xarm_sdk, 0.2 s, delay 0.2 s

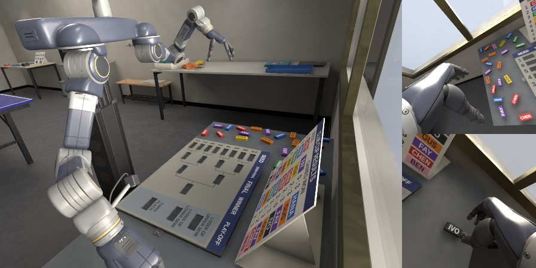R 394 -575 85, 0 0 -100, 96 -27 0, 20, tips 15 22 124, 15 71 125, 6 43 74, -10 40 66, -21 39 60. L 399 351 392, 0 0 -100, -100 0 0, 96, tips 15 12 123, 21 -106 124, 4 -106 125, -13 -107 122, -28 -104 102. Base. Camera 595 -801 546, -25 86 -44, 97 24 -7
right.set_servo_cartesian([394.4, -575.2, 85.4, -179.8, 0.1, 74.4])
right.set_gripper_position(177)
right.move_thumb(15.1, 22.2, 124.0)
right.move_index(15.1, 71.1, 125.3)
right.move_middle(6.2, 43.3, 74.4)
right.move_ring(-9.7, 40.4, 66.3)
right.move_little(-21.5, 38.9, 59.8)
left.set_servo_cartesian([399.1, 350.5, 392.4, 179.9, 0.0, -90.0])
left.set_gripper_position(850)
left.move_thumb(15.0, 12.0, 123.1)
left.move_index(21.1, -105.7, 124.2)
left.move_middle(4.0, -106.2, 125.3)
left.move_ring(-12.5, -106.9, 121.5)
left.move_little(-28.1, -104.4, 102.2)
base.move(0.0, 0.0, 0.0)

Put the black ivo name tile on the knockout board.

right.set_servo_cartesian([394.7, -575.5, 63.2, -179.8, 0.1, 74.5])
right.move_thumb(15.2, 22.3, 124.0)
right.move_index(14.5, 71.4, 125.4)
right.move_middle(6.2, 43.3, 74.5)
right.move_ring(-9.8, 40.4, 66.8)
right.move_little(-21.2, 39.3, 60.1)
left.set_servo_cartesian([399.1, 351.1, 371.4, 179.9, 0.0, -90.0])
